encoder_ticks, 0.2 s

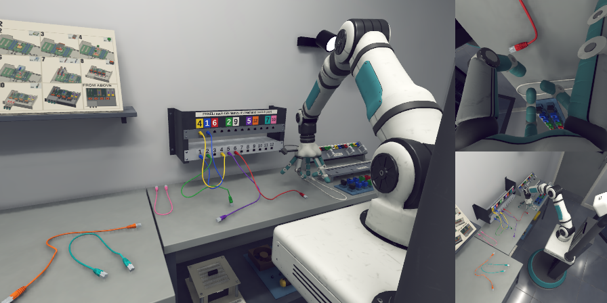R joints 25 41 89 -6 58 58, 568 -256 936, -15 -3 -99, 20 -98 0, 33, tips 0 -26 133, 110 -36 132, 14 19 133, -14 19 133, -111 -36 131. Torso joints 703. Base. Camera -144 447 1308, 87 -40 -27, -41 -91 2
2327,2512,3057,1978,2704,2705,33,0,-26,133,110,-36,132,14,19,133,-14,19,133,-111,-36,131,703,0,0,2048

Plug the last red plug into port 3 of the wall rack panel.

2335,2523,3044,1987,2722,2781,24,0,-21,132,112,-37,129,11,15,132,-12,16,133,-113,-37,129,703,0,0,2048
